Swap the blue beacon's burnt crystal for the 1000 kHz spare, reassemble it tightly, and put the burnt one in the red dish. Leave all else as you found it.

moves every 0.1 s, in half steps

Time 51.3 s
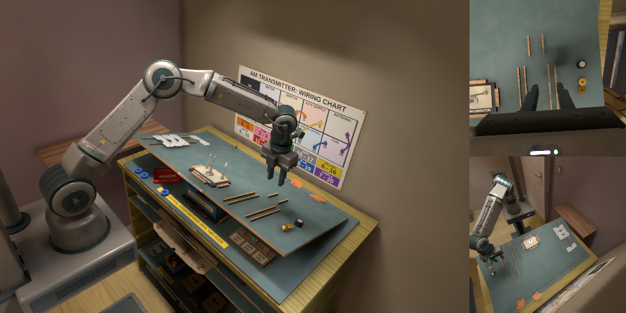C534 R545661451503600502570500428035e455577452

R609560441497500503500
R597560448497500503500
R580560456
R558556468498500500500
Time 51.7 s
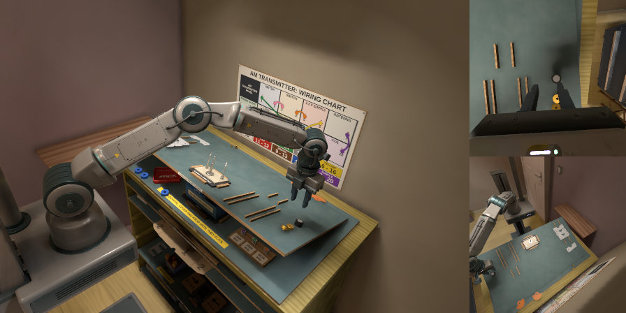C534 R564674440500600500570500428035e475597444

R538552479
R515548486e518536496
R500544490e502516508
R493526496
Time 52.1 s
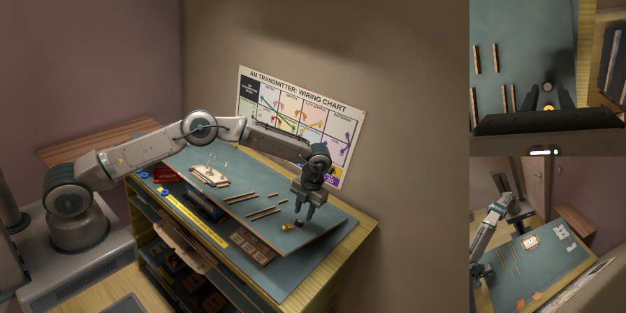C534 R566684437500600500570500428035e480606441

hold
R500500500
hold
R500500498
R495506495
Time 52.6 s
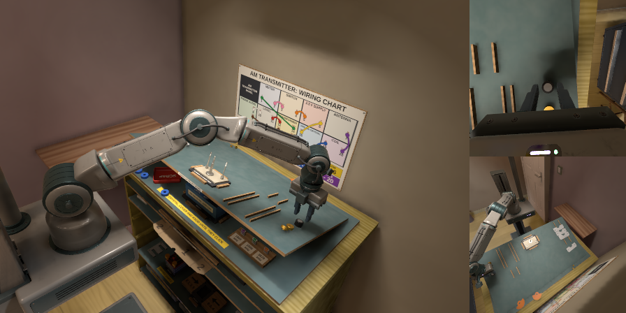C534 R566684437500600500570500428035e480606442

R489516490
R489522490
R492522494
R495518495
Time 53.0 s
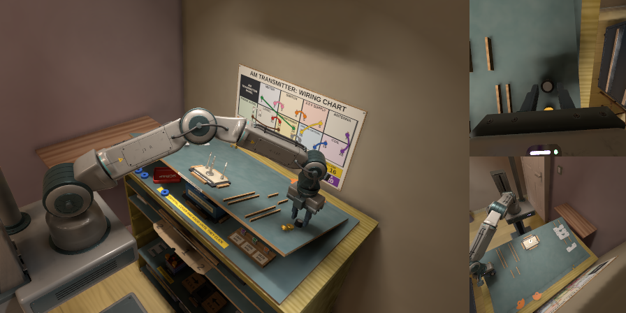C534 R564688435500600500570500428035e479605442

R497512497
hold
R500502500
R500500500500502500487
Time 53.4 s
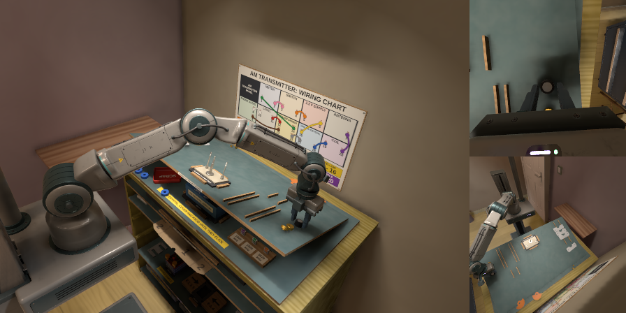C534 R564689435500600500570500428035e480605443

hold
R500500500500500500500
R500500500
hold
R500500500500500500495
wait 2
R500492502
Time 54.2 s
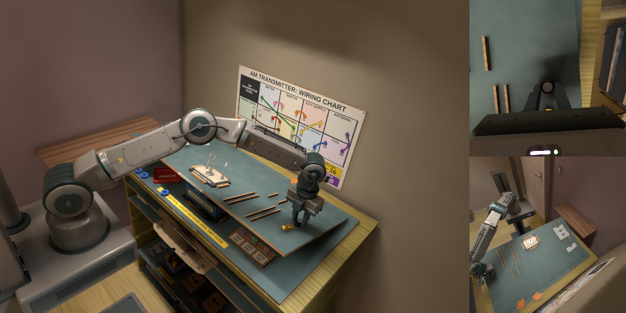C534 R564690435500600500569500428027e480605443

R503482503
R508464508
R508452506
R490450494503500497500
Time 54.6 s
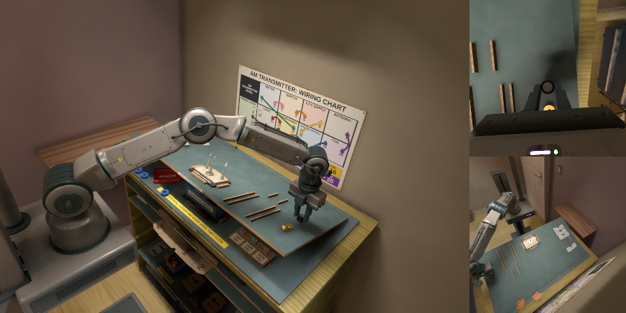C534 R565683436500600500569500428027e479604442

R467454473507500494500
R436456447512500489500
R411456428513500487500e425376485
R389460413517500484500e412368465
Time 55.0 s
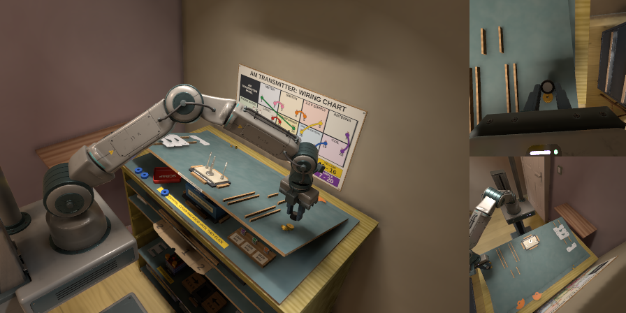C534 R554674427507599507570500428027e469584440

R381464405518500481500e408376442
R383470404516502482500
R391474413515502486500
R415482436512500489500
